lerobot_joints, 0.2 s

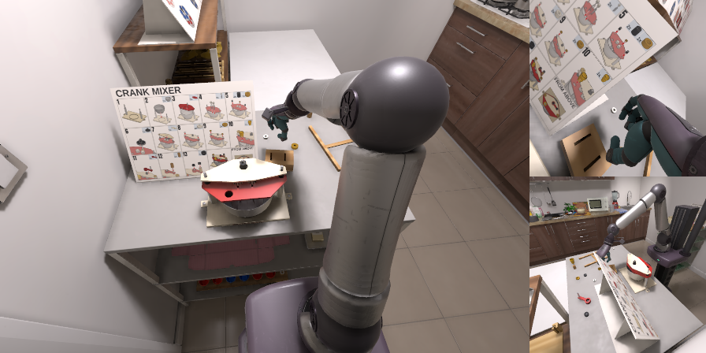R joints 5 26 3 94 29 29 -48, 614 37 103, 0 0 -100, 92 40 0, 19, tips 16 23 106, 17 71 107, 7 43 74, -10 40 66, -21 39 60. Torso joints 614. Base. Camera 17 145 633, 62 -7 -78, -11 -99 0
{"j1.pos": 5.3, "j2.pos": 25.5, "j3.pos": 3.5, "j4.pos": 94.4, "j5.pos": 28.8, "j6.pos": 29.1, "j7.pos": -47.5, "grip.pos": 20, "thumb_x.pos": 16.4, "thumb_y.pos": 22.8, "thumb_z.pos": 106.2, "index_x.pos": 16.8, "index_y.pos": 70.6, "index_z.pos": 107.3, "middle_x.pos": 6.7, "middle_y.pos": 43.4, "middle_z.pos": 74.4, "ring_x.pos": -9.7, "ring_y.pos": 39.9, "ring_z.pos": 65.9, "little_x.pos": -21.0, "little_y.pos": 39.0, "little_z.pos": 59.5, "t1.pos": 614.1, "forward.pos": 0.0, "left.pos": 0.0, "turn_left.pos": 0.0}

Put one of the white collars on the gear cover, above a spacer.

{"j1.pos": 7.9, "j2.pos": 35.3, "j3.pos": 6.6, "j4.pos": 84.8, "j5.pos": 29.6, "j6.pos": 30.5, "j7.pos": -53.9, "grip.pos": 18, "thumb_x.pos": 16.4, "thumb_y.pos": 24.8, "thumb_z.pos": 105.2, "index_x.pos": 16.8, "index_y.pos": 67.6, "index_z.pos": 106.3, "middle_x.pos": 5.7, "middle_y.pos": 43.4, "middle_z.pos": 74.2, "ring_x.pos": -9.4, "ring_y.pos": 39.9, "ring_z.pos": 66.6, "little_x.pos": -20.8, "little_y.pos": 39.0, "little_z.pos": 59.5, "t1.pos": 614.1, "forward.pos": 0.0, "left.pos": -0.1, "turn_left.pos": 0.0}
